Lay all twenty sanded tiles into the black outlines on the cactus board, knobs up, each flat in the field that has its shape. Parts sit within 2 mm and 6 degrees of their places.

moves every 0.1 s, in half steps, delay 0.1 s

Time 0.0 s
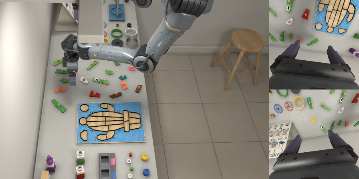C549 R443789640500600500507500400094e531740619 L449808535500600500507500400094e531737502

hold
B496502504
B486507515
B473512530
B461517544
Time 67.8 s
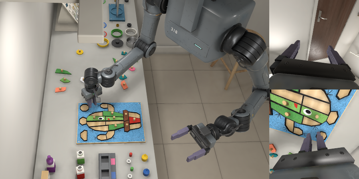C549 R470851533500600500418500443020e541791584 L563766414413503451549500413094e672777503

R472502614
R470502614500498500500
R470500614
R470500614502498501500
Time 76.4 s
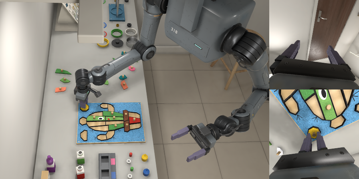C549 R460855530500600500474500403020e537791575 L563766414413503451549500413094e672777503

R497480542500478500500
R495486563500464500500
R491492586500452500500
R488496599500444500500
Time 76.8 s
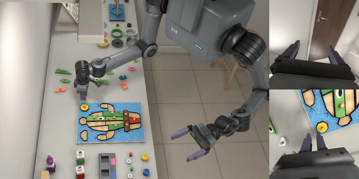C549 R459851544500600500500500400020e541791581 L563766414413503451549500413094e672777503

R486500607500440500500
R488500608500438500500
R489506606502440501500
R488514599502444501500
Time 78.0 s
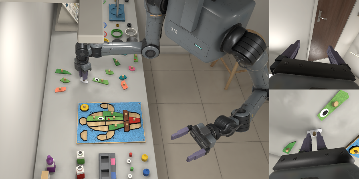C549 R455858581500600500567500426020e545791580 L563766414413503451549500413094e672777503

R501524498
R500526500
R500520500
R498512499
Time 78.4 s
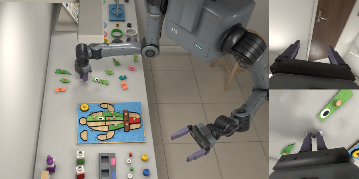C549 R455862581500600500567500425020e544791581 L563766414413503451549500413094e672777503

hold
R500500500
R502498501500500500479
hold
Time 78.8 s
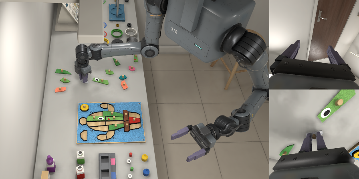C549 R455863581500600500567500425020e544791581 L563766414413503451549500413094e672777503

R500500500
hold
hold
hold
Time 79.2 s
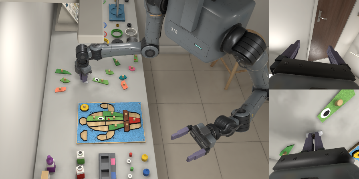C549 R455863581500600500567500425010e544791581 L563766414413503451549500413094e672777503

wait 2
R500474500
R499452497
R500450485500504500500
R504458467500506500500
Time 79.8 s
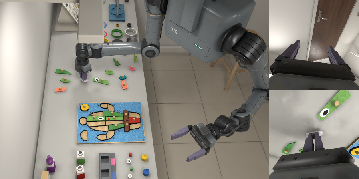C549 R455856581500600500566500425010e545791580 L563766414413503451549500413094e672777503

R507468440500512500500
R509476414501518498500
R511488394501520498500
R512496381498522499500
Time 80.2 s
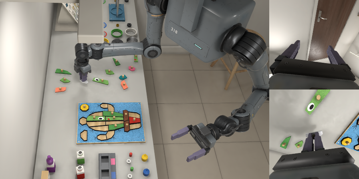C549 R456850565500600501558501419010e545791581 L563766414413503451549500413094e672777503

R512500377498524499500
R511500374498524499500
R511500374499524502500
R513500375499526502500
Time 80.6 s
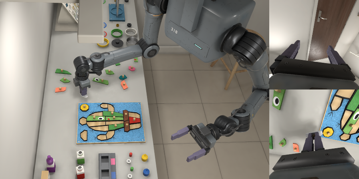C549 R459850542501600500545500410010e540791580 L563766414413503451549500413094e672777504

R513500375500526500500
R513500375498524499500
R510498376498524499500
R511500378498524499500
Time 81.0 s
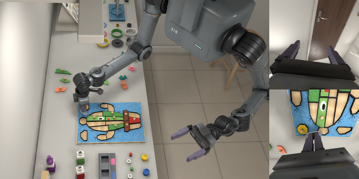C549 R462850511500600500524500403010e528790568 L563766414413503451549500413094e672777504

R511502389500520500500
R511506409500516500500
R507512440499512502500
R504518467497508501500
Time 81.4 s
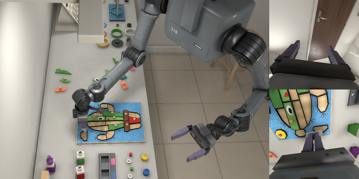C549 R464851488500600501510500400010e522786554 L563765413413503451549500413094e672777504

R501530487
R502538496
R500526500
R500508500
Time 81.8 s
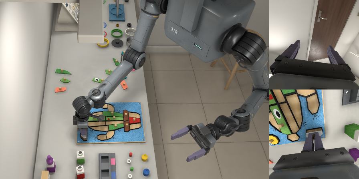C549 R464858486500600500507500400010e523785551 L563766414413503451549500413094e672777504

hold
hold
R502504501
R502508501
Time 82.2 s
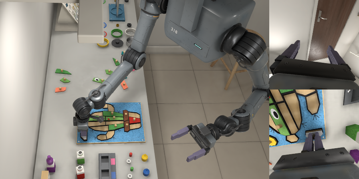C549 R464858485500600499508499400010e523785551 L563766414413503451549500413094e672777503

R500510500
R500508500
R500508500
R500510500
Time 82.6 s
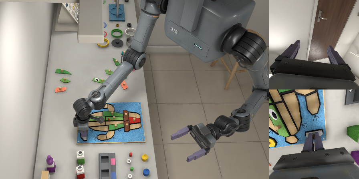C549 R464860486500600500507500400010e523784551 L563766414413503451549500413094e672777503

hold
hold
hold
R502500501500500500510
hold
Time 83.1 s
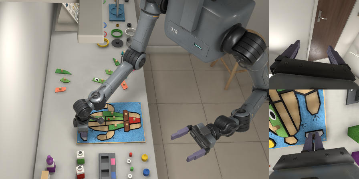C549 R464861486500600500507500400010e523784551 L563766414413503451549500413094e672777503

hold
hold
hold
hold
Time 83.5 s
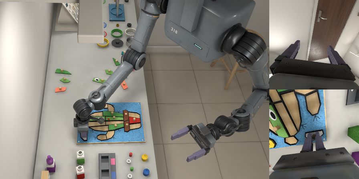C549 R465861486500600500507500400020e523784551 L563766414413503451549500413094e672777503

R500496500
R500476500
R497456501
R494458515500506500500
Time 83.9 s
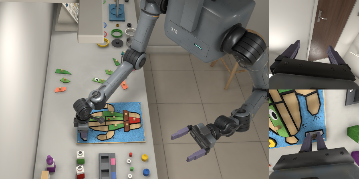C549 R465859486500600499508500400020e523785551 L563766414413503451549500413094e672777503

R488472532503516499500
R479484558503528499500
R468488580500538500500
R460494603500546500500
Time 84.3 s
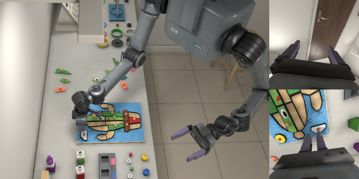C549 R461851495500600500492500400020e524787559 L563765413413503451549500413094e672777503

R455498614500552500500
R454500617500556500500
R454500617500556500500
R454500617502556501500
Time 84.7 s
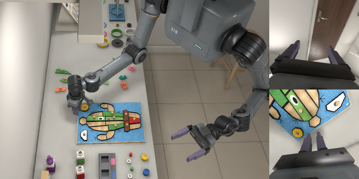C549 R451851520500600499453500411020e525789568 L563766414413503451549500413094e672777503

R454500617502556501500
R454500617500554500500
R455500618500554500500
R454500617503556499500
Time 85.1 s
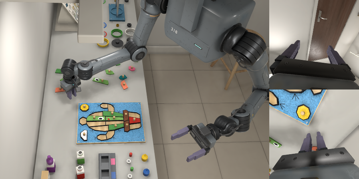C549 R441851546500600499421499438020e524789573 L563766414413503451549500413094e672777503

R454502617503554499500
R454508611502552501500
R462520599502546501500
R473530573500534500500
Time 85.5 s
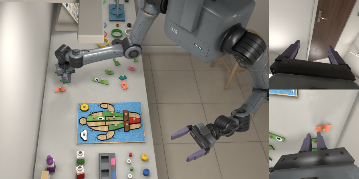C549 R432852568500600500404500471020e518788574 L563766414413503451549500413094e672777503

R481536549500524500500
R490524522
R498508506
hold
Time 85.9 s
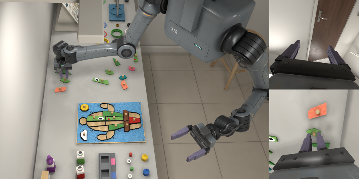C549 R428858580501600499401501490020e512786572 L563766414413503451549500413094e672777503

hold
R500512500
R501522498
R502524496
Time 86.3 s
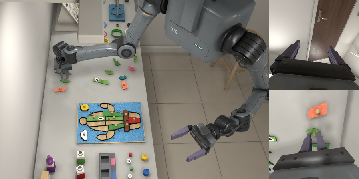C549 R428860580500600500401500489020e512786571 L563766414413503451549500413094e672777503

R501520498
R502512501
R500504500
hold
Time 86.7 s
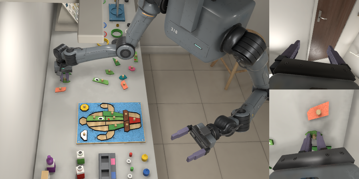C549 R428863580501600500401500489020e512786570 L563766414413503451549500413094e672777503

R501500498500500500479
hold
hold
hold
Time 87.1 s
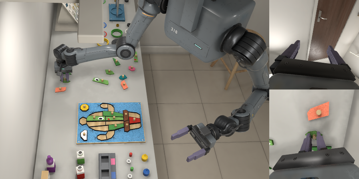C549 R428863579500600500401500489011e512786570 L563766414413503451549500413094e672777503

hold
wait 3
R499474502
R500450500
R508448497500494500500
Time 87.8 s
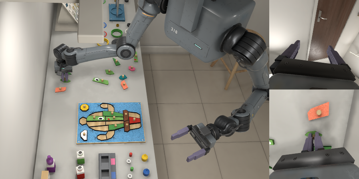C549 R428859580500600500401500489010e513786572 L563766413413503451549500413094e672777503

R518458488500484500500
R534470476500468500500
R548478464500456500500
R560488456500446500500
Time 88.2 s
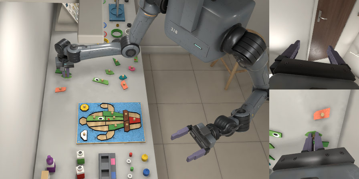C549 R433851576500600500404500472010e522789578 L563766414413503451549500413094e672777503

R566498452499438497500
R569502451499434497500
R569500451500434500500
R571500452500434500500
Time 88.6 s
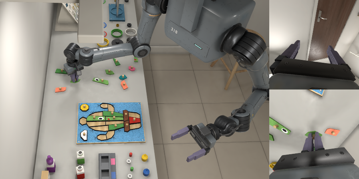C549 R448850565500600500428500431010e536791582 L563766414413503451549500413094e672777503

R571500452498436499500
R570500450498436499500
R568500449500436500500
R569502451500436500500
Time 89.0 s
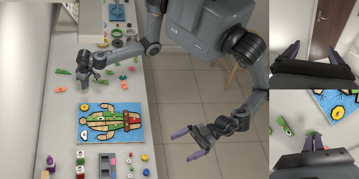C549 R464850554500600500469500405010e548791586 L563766414413503451549500413094e672777503

R569502451498434499500
R567500451498434499500
R567500451500436500500
R569500451500436500500
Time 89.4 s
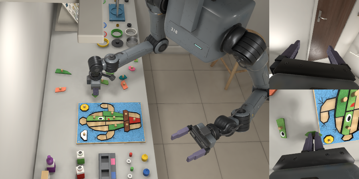C549 R479850543500600500519500402010e555789592 L563766413413503451549500413094e672777503

R569500451501436498500
R560504456499444497500
R548508464498454499500
R534512476498468499500
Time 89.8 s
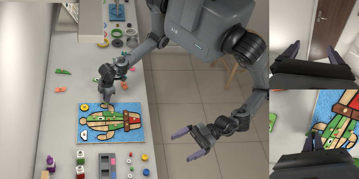C549 R493850533500600500560500420010e557788597 L563766414413503451549500413094e672777503

R518518488500482500500
R507530494500492500500
R501538498
R500526500
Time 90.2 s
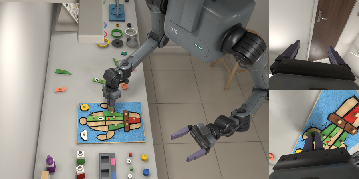C549 R496856531500600500570500429010e556788597 L563766414413503451549500413094e672777503

R500508500
hold
hold
R500506500
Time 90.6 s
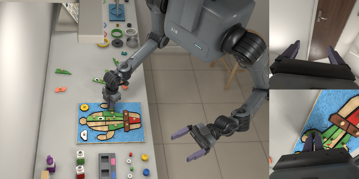C549 R496858531500600500570500428010e557788597 L563766414413503451549500413094e672777503

R500510500500502500500
R498510499
R498508499
R500508500
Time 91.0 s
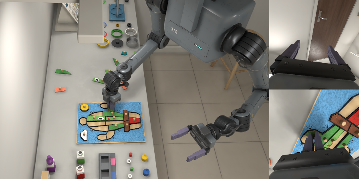C549 R496860531500600500569500428010e556788596 L563766414413503451549500413094e672777503

R502510501
hold
hold
R500502500500500500510
hold
